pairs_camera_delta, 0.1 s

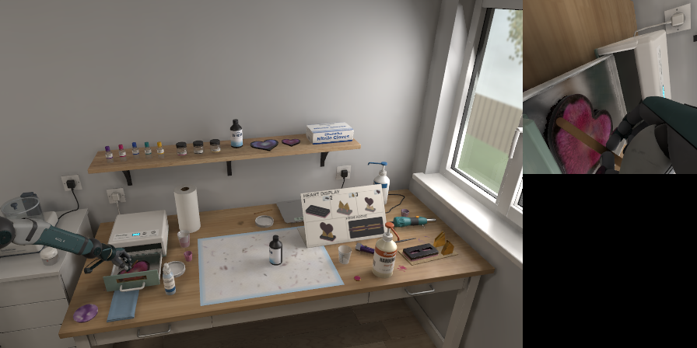R -550 400 1583, 60 71 37, -18 -33 93, 0, tips 18 37 106, 19 57 107, 6 45 64. Base. Camera 1121, -2 -89 -45

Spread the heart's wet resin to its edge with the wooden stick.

position x=-7 y=-2 z=+2 rotation rx=+4.1 ry=+1.4 rz=+0.3 grip=+1 thumb thumb_x=+0 thumb_y=+4 thumb_z=-2 index index_x=+0 index_y=-3 index_z=-1 middle middle_x=+0 middle_y=+0 middle_z=+0 | base forward=+0 left=+0 turn_left=+0.0
